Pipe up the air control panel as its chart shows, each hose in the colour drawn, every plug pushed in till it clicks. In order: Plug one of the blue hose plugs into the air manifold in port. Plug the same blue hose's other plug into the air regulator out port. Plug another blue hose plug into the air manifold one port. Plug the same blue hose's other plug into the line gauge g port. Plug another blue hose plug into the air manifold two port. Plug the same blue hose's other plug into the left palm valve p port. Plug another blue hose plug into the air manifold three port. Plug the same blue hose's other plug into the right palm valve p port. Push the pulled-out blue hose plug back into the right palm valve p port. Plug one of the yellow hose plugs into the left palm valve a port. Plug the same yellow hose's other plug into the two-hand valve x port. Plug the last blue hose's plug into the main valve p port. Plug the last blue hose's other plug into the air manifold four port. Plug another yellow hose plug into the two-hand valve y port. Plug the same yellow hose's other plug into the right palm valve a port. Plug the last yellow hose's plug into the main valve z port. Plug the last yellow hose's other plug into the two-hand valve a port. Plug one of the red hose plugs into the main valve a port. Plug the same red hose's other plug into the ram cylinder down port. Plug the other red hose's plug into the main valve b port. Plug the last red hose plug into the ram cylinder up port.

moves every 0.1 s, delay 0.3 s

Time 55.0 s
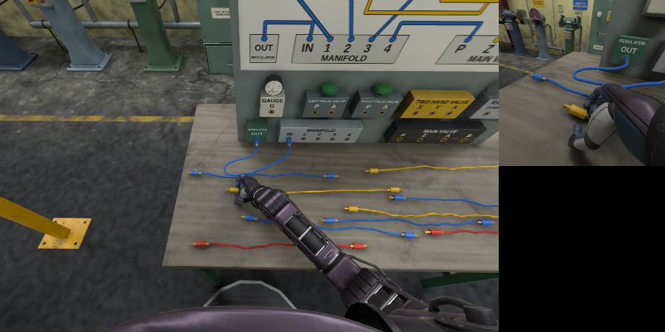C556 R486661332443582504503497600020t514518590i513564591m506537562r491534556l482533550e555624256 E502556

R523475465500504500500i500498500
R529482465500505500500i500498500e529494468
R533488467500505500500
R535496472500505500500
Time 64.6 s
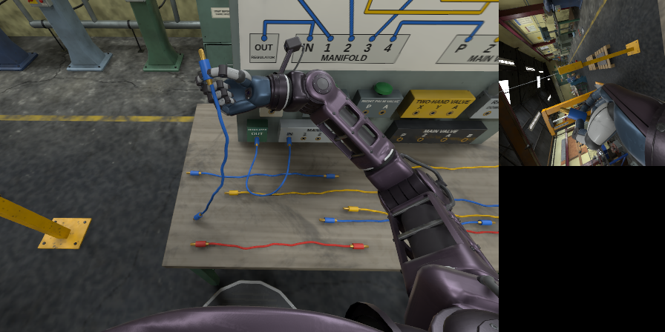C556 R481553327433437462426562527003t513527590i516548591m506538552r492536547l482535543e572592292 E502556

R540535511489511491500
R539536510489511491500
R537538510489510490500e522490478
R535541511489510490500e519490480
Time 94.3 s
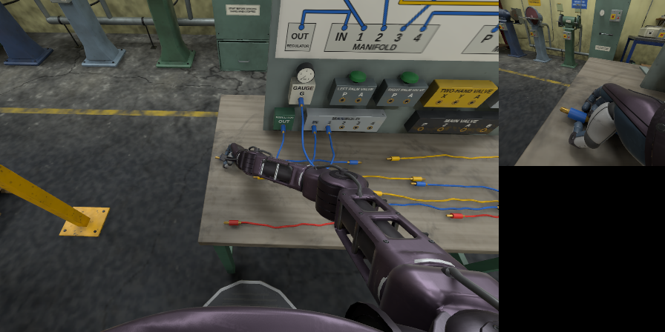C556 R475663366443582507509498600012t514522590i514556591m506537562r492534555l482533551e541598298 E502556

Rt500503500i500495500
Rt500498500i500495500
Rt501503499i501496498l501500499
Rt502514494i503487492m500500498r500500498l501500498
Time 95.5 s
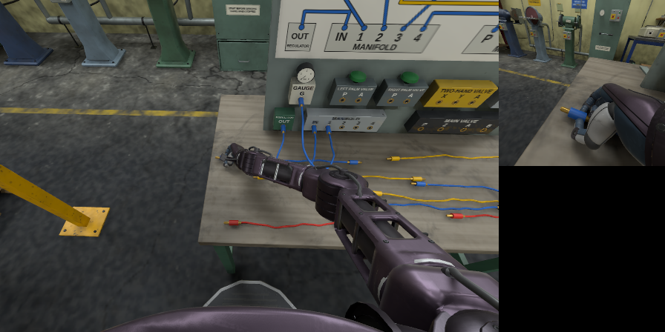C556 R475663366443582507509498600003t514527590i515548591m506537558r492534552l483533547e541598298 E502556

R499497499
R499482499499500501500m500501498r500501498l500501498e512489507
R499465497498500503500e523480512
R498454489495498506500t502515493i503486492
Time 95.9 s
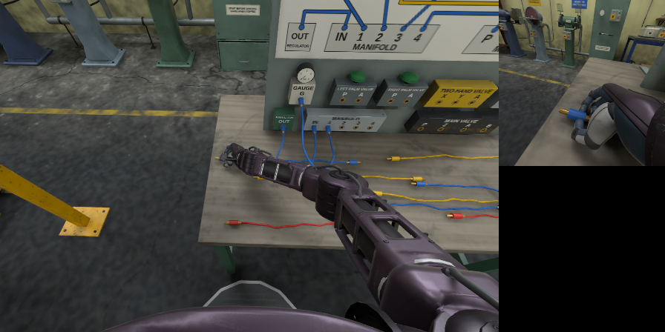C556 R475663366443582507509498600004t514526591i516548592m506537555r492534550l482533545e541598298 E502556

R497451479493497509500t502517491i503484490r500501499l500501499
R496449473491496511500t503519489i504482488
R495448471490496513500t503522487i504480486e532475504
R494447470490496513500t504524485i505479484r499501499e530473503
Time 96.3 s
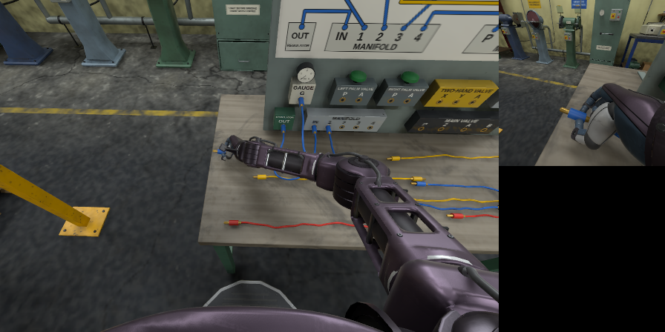C556 R475649363438579503508502600004t514526591i515548592m506538553r492534548l482534543e549592301 E502556

R494447469490495513500t504526483i505477482
R494447469489495513500
R495447469489495514500t505525483
R494447470489495514500e519478499
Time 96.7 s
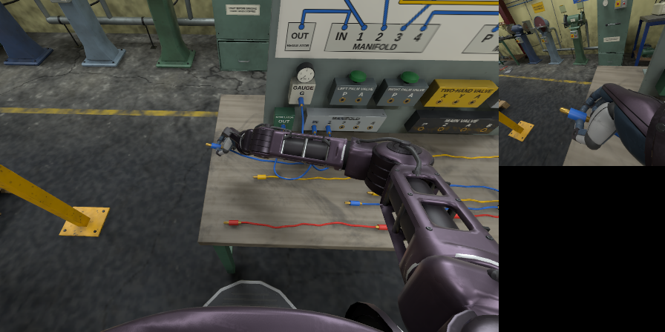C556 R472628352426567491502516599004t514527591i515548592m506538553r491536547l482535543e562583302 E502556

R494447471490495513500e517477499
R494447472490496513500e515478499
R494446472490496513500e513479499
R495446473490496513500
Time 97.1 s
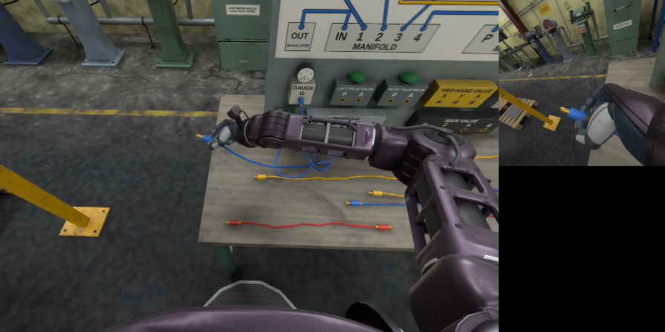C556 R470607340416550478492529595003t514527591i515548592m506538553r491536547l482535543e571574302 E502556

R495445474490495514500
R495445476490495513500
R494445476490495513500
R494445476490496513500e504482500
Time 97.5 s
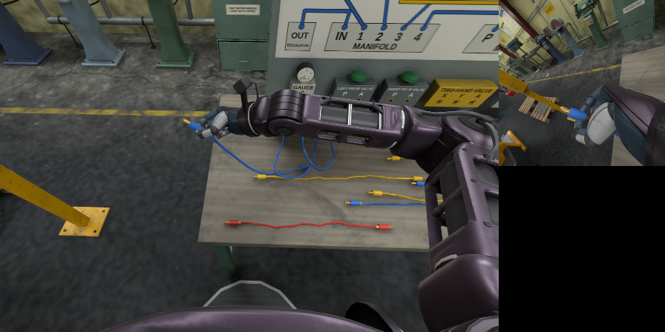C556 R469585329410532469482539590003t514527591i515548592m506538553r491536547l482535543e576566302 E502556

R495445476490496513500
R495445476490496513500
R495449477490496513500t504521487i505480485m500500499
R496466484494497509500t503517491i504483489r500501499l500501500
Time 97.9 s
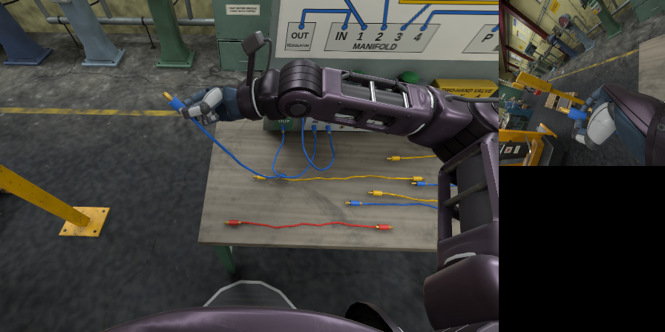C556 R467563320409510461469547583003t514527591i515548592m506538553r491536547l482535543e578560301 E502556

Rt503518489i504482488
Rt503521487i504480486
Rt504523485i505479483
Rt504525483i505477481
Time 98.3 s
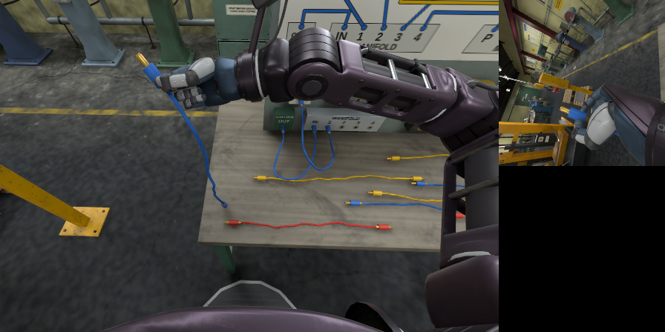C556 R466545313410493456459550576004t514527591i515548592m506538552r491536546l481535542e578555302 E502556

Ri505477481 B501499500
B505492500
B512479500
R502500501 B519466500
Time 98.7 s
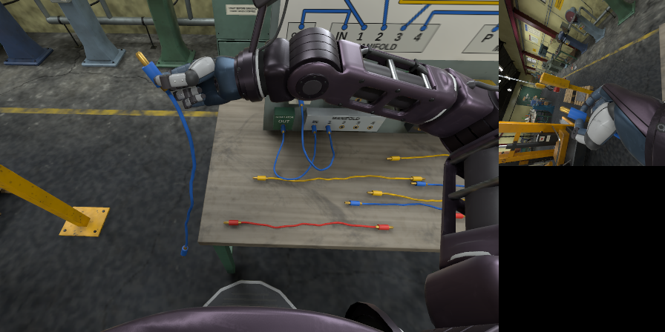C556 R466545313410493456459550576003t514527590i516548592m506538552r491537546l481536542e578555302 E502556

B525458500
B526455500
Rt504521487i505480485 B524459500
Rt503517491i503483489m500501499l500500499 B518469500
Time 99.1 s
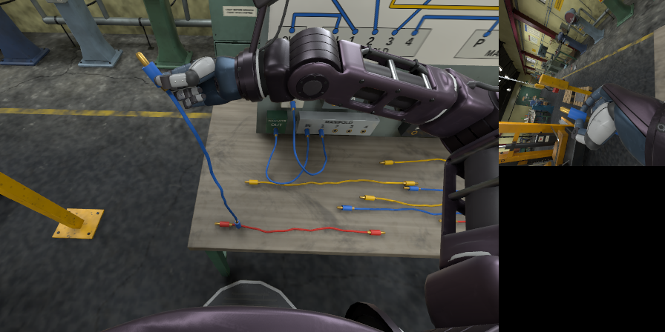C556 R466545313410493456459550576003t514527591i516548592m506538552r491537546l481536542e577555301 E502556

R494499496500500499500t502512494i502487493 B510484500
hold
Rm500500501l501500501
hold
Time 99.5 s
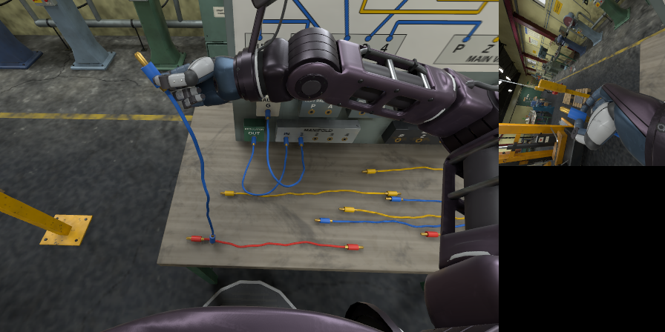C557 R465545312410492456458550576004t514527591i516548592m506538552r491537546l481536542e575555300 E502556

hold
hold
hold
Rt504513494i500487492m500499500r500500501l500499500
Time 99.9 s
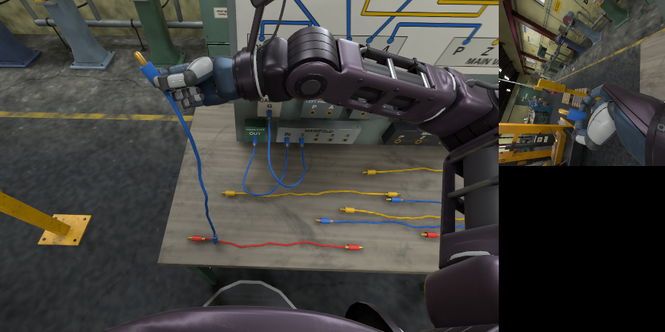C556 R466545313410493456459550576005t513526591i518548592m506539552r491537546l482536542e579555302 E502556

hold
hold
hold
hold
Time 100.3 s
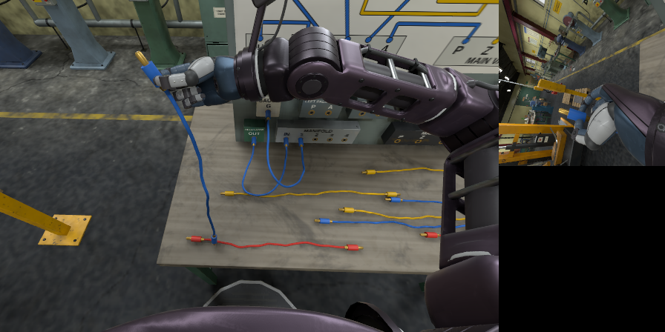C556 R466545313410493456459550576004t514526591i517548592m506538552r491537547l481535542e578555302 E502556

hold
R519502508495504500500
R541504517489508500500
R555507521486511500500
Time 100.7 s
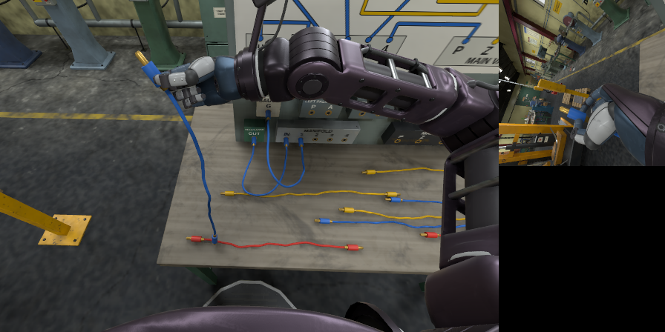C556 R466545313410493456459550576004t515526591i516548592m506538552r491537547l481535542e578555302 E502556

R554509521486510500500t502515493i502486491
R550516521486510500500t503517491i503484489
R547521520486510500500t503520489i503482487
R546527518485511499500t503521489
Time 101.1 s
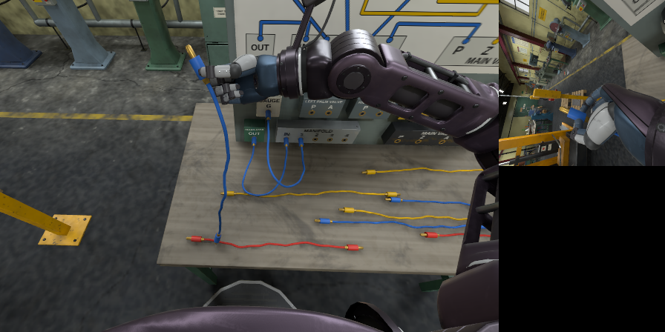C556 R482547320406487468467561572004t515526591i516548592m506538552r491537547l481535542e588557294 E502556

R545529517486511499500t504523487i505480485
R544533516486511500500t504523486i505479484
R542536516486510500500t504524485i506478483
R539539514486510500500
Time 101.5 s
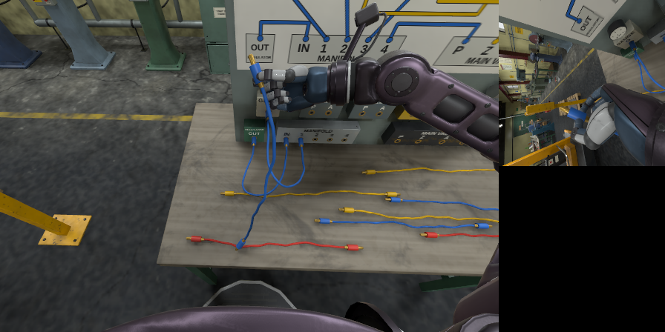C556 R501556328403483485477574563004t515527591i516548592m506538552r491537547l481535542e600561281 E502556

R537540513486511499500
R535543512485511499500i506478483e508502482
R533545512485511499500e505503487
R530547511486510500500t503525483i506477481e503506490
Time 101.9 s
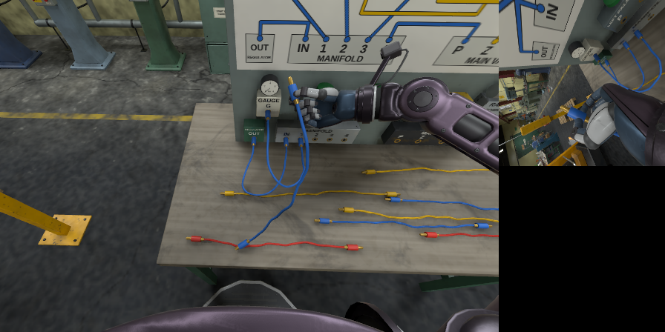C556 R518571335402481503485585550004t516527590i515548592m506538552r491537547l481535542e606565270 E502556

R528549511486510500500
R525550510486511499500
R522552510485511499500
R519553510486511499500
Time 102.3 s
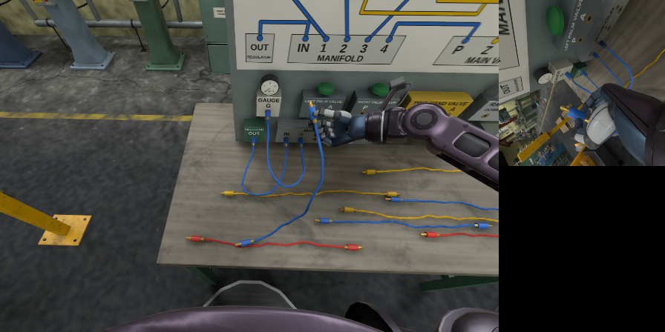C556 R532589340404483521491594534003t515527590i515548592m506538552r491537547l481535542e608567264 E502556

R518554510486511500500
R516554510486511500500
R514553510486511499500
R513552511486510499500
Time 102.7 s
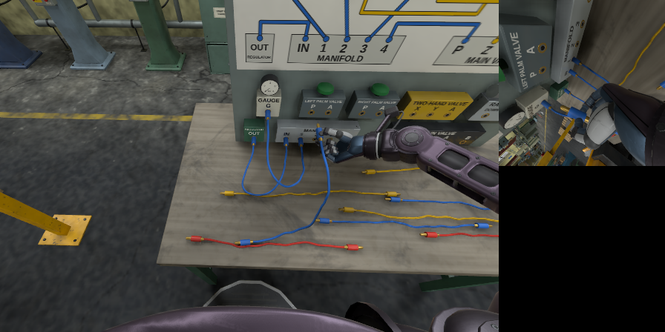C556 R541610345408489537495599515003t515527590i515548592m506538552r491537547l481535542e606572264 E502556

R512549513487510499500
R510542516489509499500
R507533521491507499500e479514522
R504522526493505500500e477510526
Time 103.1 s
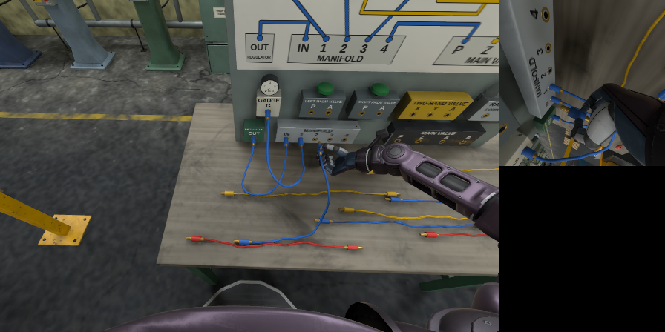C556 R548632350414498551495600497003t515527590i515548592m506538552r491537547l481535542e602580268 E502556

R501513528495504500500
R499506519
hold
Rt502523486i505478483
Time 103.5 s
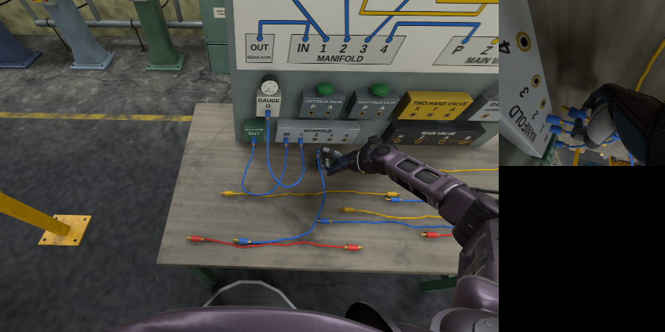C556 R551645359419504558494599486003t515527590i515548592m506538552r491537547l481535542e593586276 E502556

R500499499500501499500t501519490i504481487r500500499l500501500
Rt501514493i503485490m500501499l500501499
R499499500t501512495i503487492
Rt502512494l501500500
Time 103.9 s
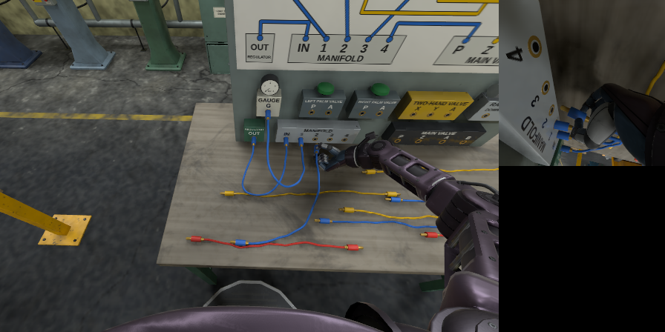C556 R551646363419505559495599484003t515527591i515548592m506538552r491537547l481535542e589587280 E502556

R497498501m500500501
R494495503
R493494506
R496496507
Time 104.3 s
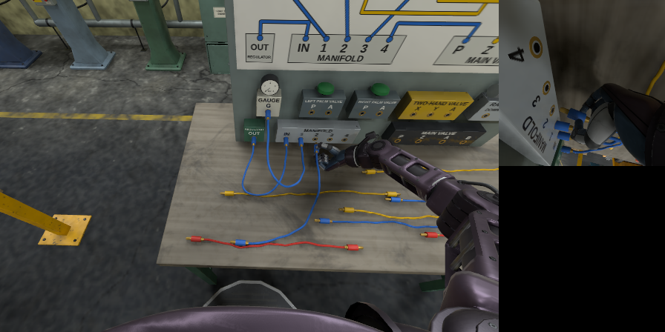C556 R551646363420506559495599484005t514526591i515548592m506539551r491537546l481536542e590587280 E502556

R499499507
R499499507
R499499506
hold
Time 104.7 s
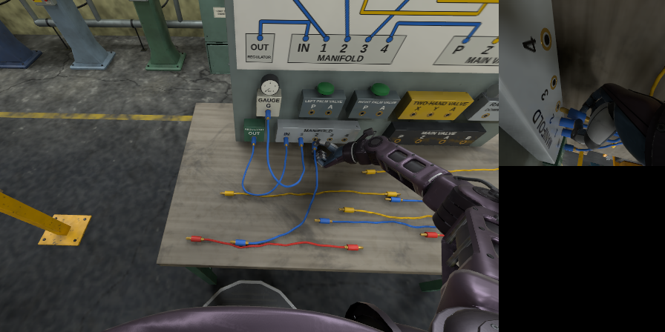C556 R549644365420506559495599484005t515526591i515548592m506538552r491537546l482536542e588587282 E502556

hold
Rt501516492i503485490
Rt502518491i504483488
R499499501501500500500t503521488i505480485
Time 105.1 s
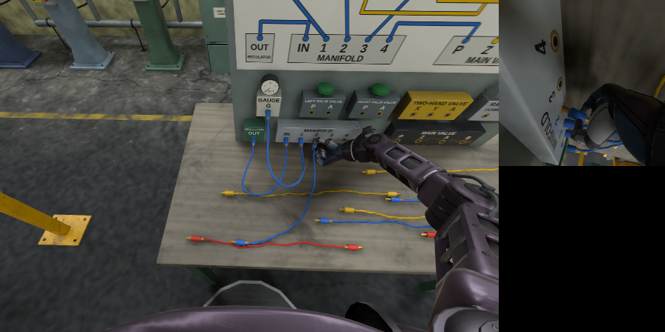C556 R549644367420506559495599484005t515526591i515548592m506538552r491537546l482536542e586587284 E502556

R501500501503500500500t503523486i505478483
R504502502504500500500t504525484i506477481
R507502503505500500500
R507502503505501499500
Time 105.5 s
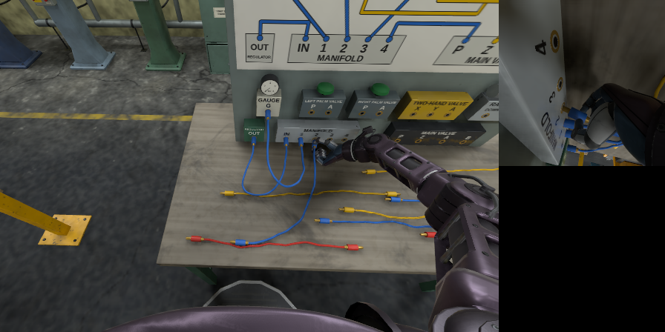C556 R550644367420505559495599485004t514527590i515548592m506538552r491537546l482536542e586587284 E502556

R506501505t505525483
R504500507501501500500
R502499509499500500500
R501499510498500500500
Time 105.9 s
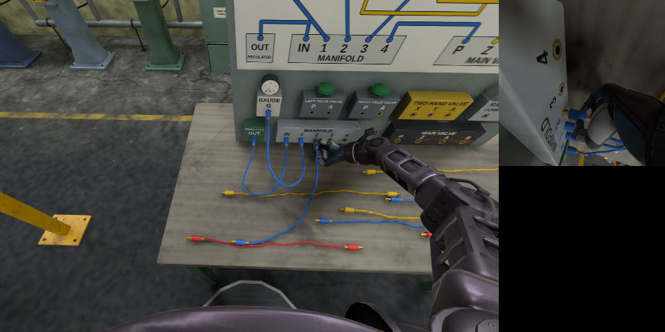C556 R552645368420502559495599491004t513527591i515548592m506538552r491537546l482536542e586589284 E502556

R502499511497501500500
R501499512497501500500
R502498512497501500500
R501499510497501500500
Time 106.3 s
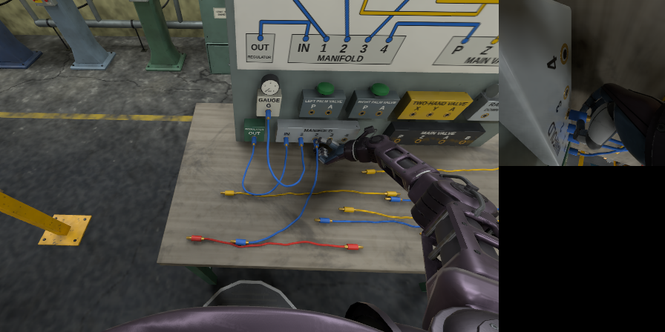C556 R552646370419503559495599489004t511527591i515549592m506538552r491537546l482536542e583590287 E502556

hold
hold
R502499509
hold
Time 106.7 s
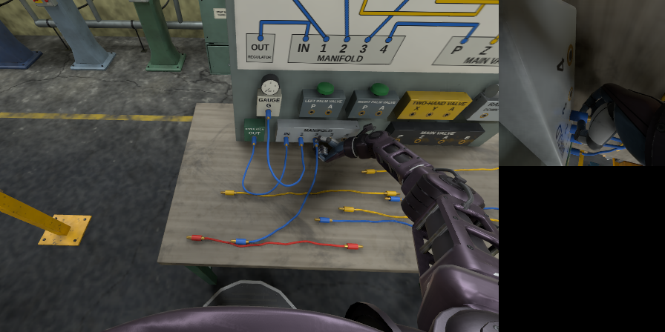C556 R552646372419505559495599484004t510527590i515549592m506538552r491537546l482536542e579589291 E502556

hold
hold
R501499502503501499500
R501500497506501499500
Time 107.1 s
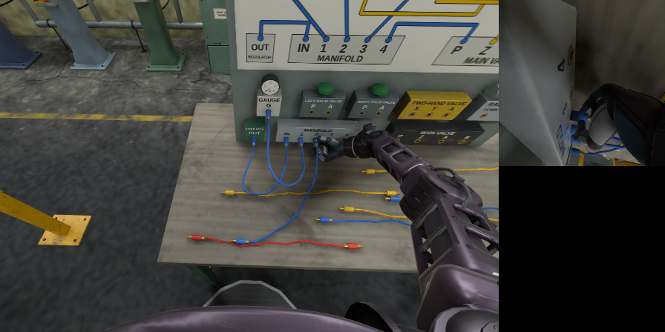C556 R552646373419505559495599484003t510528590i515549592m506538552r491537546l481536542e579589291 E502556

R501500495
R501499495503500500500
R501499496t506526482i506476481
hold
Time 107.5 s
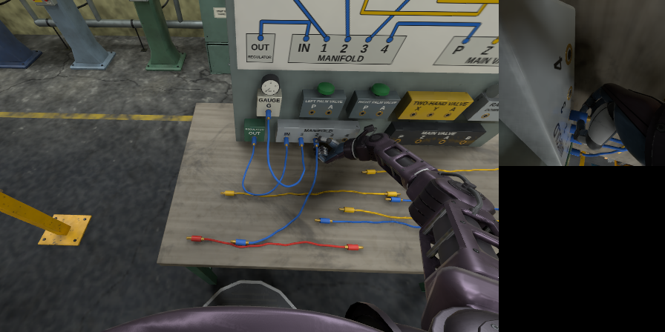C556 R552646370420503560495599489004t511527591i515548592m506538552r491537546l482536542e582589287 E502556

hold
Rt506524485i506478483m500499501r500499501l500500501
Rt504513493i503490492m500499504l501499503
Rt502498499i499505498m500497507r500497505l501498506
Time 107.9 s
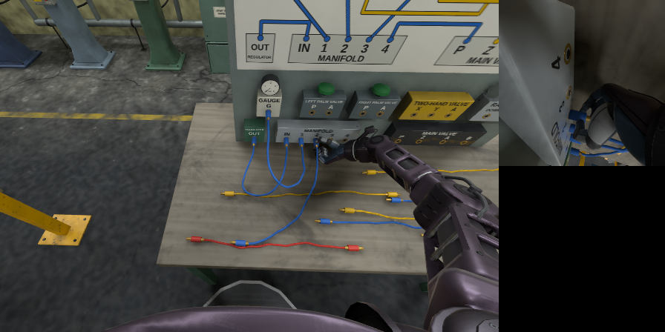C557 R552645370420502559495599490004t512527591i515549593m506538552r491537546l482536542e583590285 E502556

Rt501491499i498511499m500500506r500498508l501498506
Rt500490499i493512499m500500505r500499507l500499505
Ri497508500m500501504r500500505l500499503
Rt500498500i498502500
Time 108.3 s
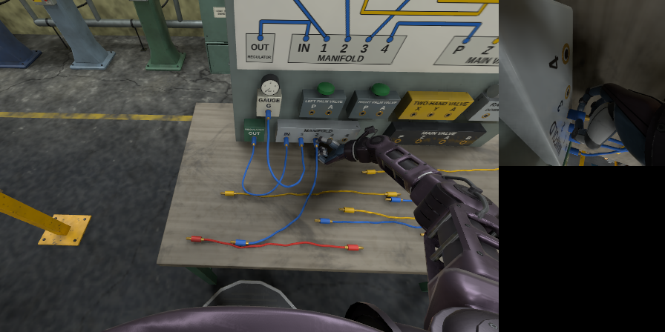C556 R552645370420502559495599490005t514526591i519551591m506536558r492534550l482534546e583590285 E502556

Rr500500502
R505499495i500499500
R515498487
R520494478503497497500
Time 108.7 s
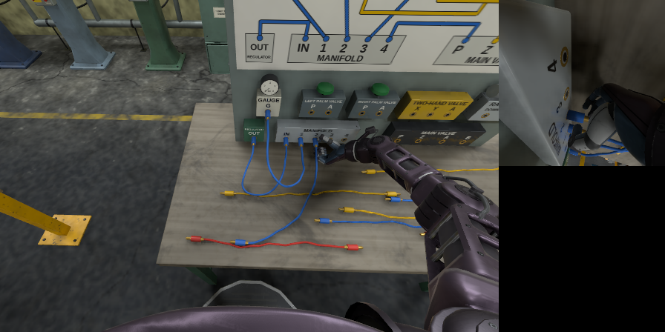C556 R552645369420502559495599490019t514518590i514561591m506537562r492534556l482533550e583590285 E502556

R516487471507494493500r500500499
R508484466509491490500
R500484464511489489500e531479470
R495487464512488488500
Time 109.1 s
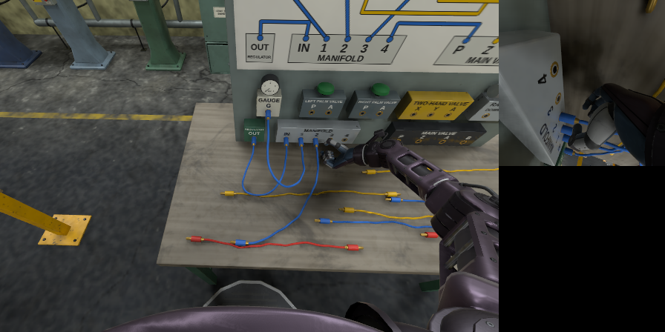C556 R558644363418503558498600493018t514518590i514560591m506537563r492534557l482532550e588589280 E502556

R492490466512488488500
R489494466512488488500
R487496467512488487500
R485498468512488487500
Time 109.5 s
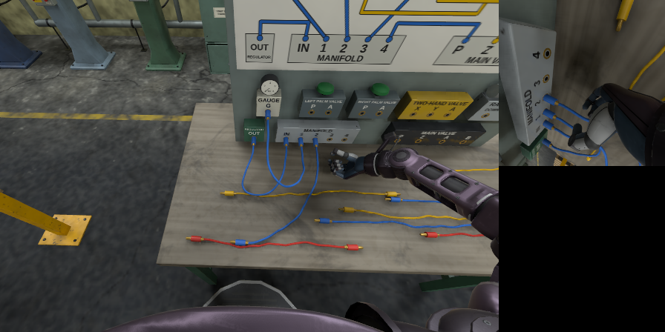C556 R558639350412508547514599509018t514518590i514560591m506537563r492534556l482532550e601581269 E502556

R484500469512488488500
R483502470511488488500
R482502470511488488500
R480502471512488487500
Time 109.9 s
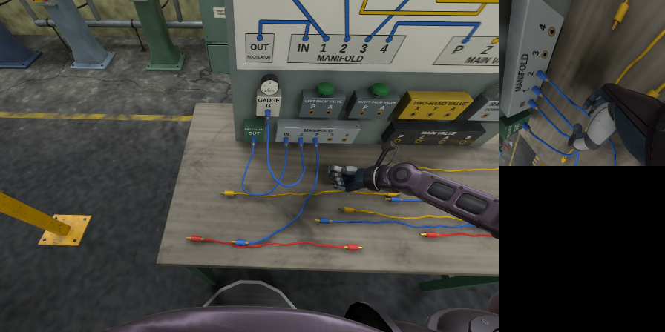C556 R553638336408518534528592528018t514518590i514560591m506537563r492534556l482532550e607575260 E502556

R479502471512488487500
R478502471512488488500
R478502471512488488500
R478502472512488487500
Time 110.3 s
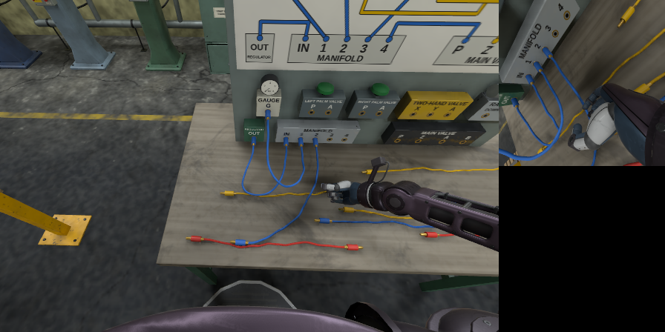C556 R546639324407530523537580548018t514518590i514560591m506537563r492534556l482532550e609572256 E502556

R477502473513488487500
R476502474513488487500
R476503475512488488500
R475503476512488487500
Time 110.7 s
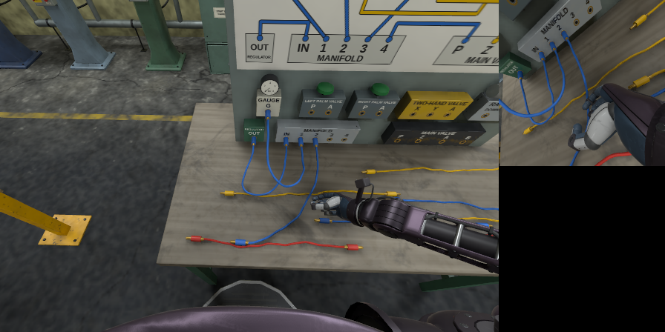C556 R538641313411543514540564566018t514518590i514560591m506537563r492534556l482532550e609574251 E502556

R474503477512489488500
R473503478512489488500
R471503479512488488500
R470503482512488487500e487523502
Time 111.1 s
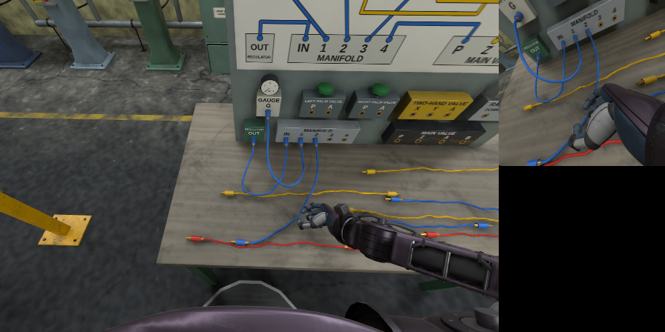C556 R529642303418556508538544581018t514518590i514560591m506537563r492534556l482532550e608580247 E502556

R469504484512488487500e484525504
R468504487512489488500e481527506
R467506491512489488500
R467511495511489488500
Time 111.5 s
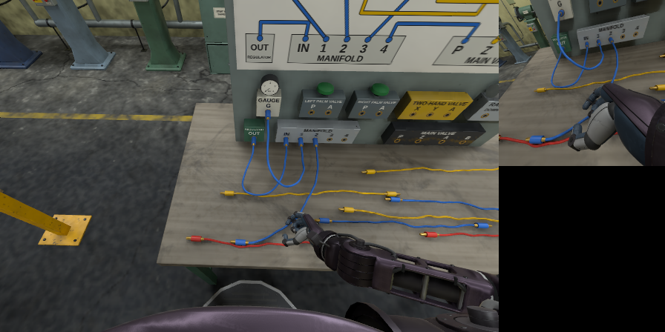C556 R518644295427568506530524593018t514518590i514560591m506537563r492534556l482532550e604589246 E502556

R468520499511489488500
R475520501508491491500
R487512501504495495500
R496503500
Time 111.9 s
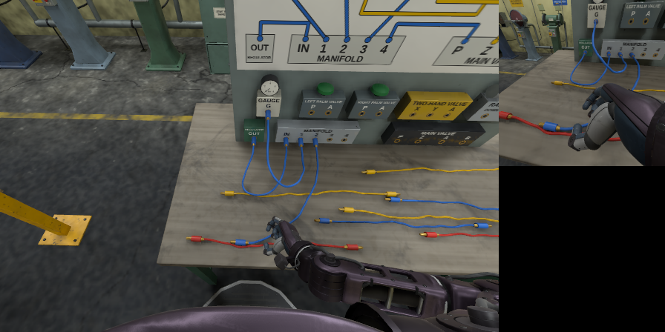C556 R506648292439579508517504598018t514518590i514560591m506537563r492534556l482532550e595601249 E502556

hold
hold
hold
hold
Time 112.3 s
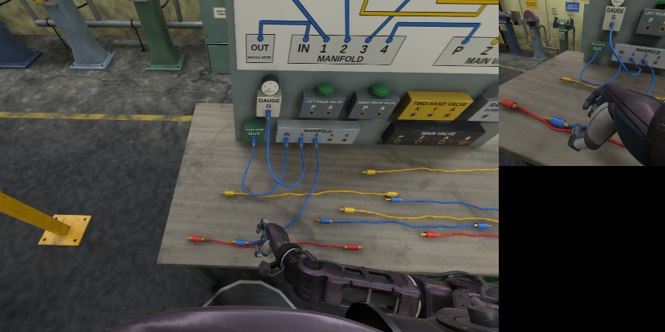C556 R501652292443582508511497599018t514518590i514560591m506537563r492534556l482532550e589607251 E502556

R499500501
hold
hold
R500500501
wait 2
R495502499500508500500
R491503497500515500500
R489504495500518500500
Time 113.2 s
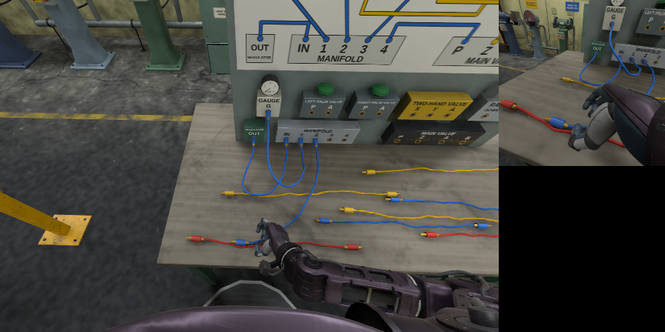C556 R502652292443582508511498599018t514518590i514560591m506537563r492534556l482532550e589607251 E502556

R489504496501519499500
R490504497501519499500e468524475
R490504497500519500500e465523470
R489506497500517500500e464520468
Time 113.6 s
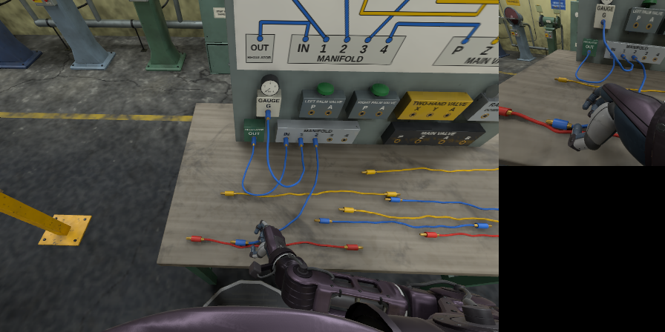C556 R499653291445582517527498596018t514518590i514560591m506537563r492534556l482532550e583613247 E502556

R489508498500515500500e464516471
R489512501500511500500e469511475
R490516503500508500500e474507480
R492517503e480504483
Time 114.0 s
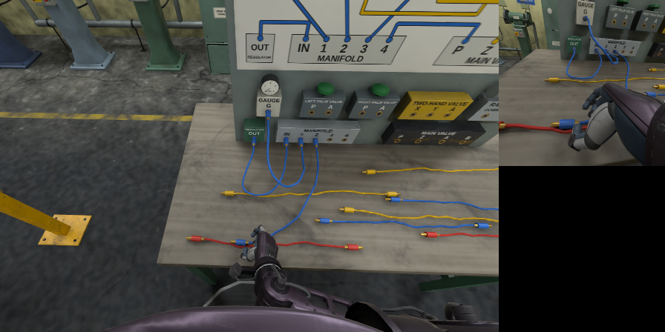C556 R496655291451582530550498587018t514518590i514560591m506537563r492534556l482532550e570622236 E502556

R495516502e486502485
R498510502e493501491
R499504501
Rt500505500i500495500
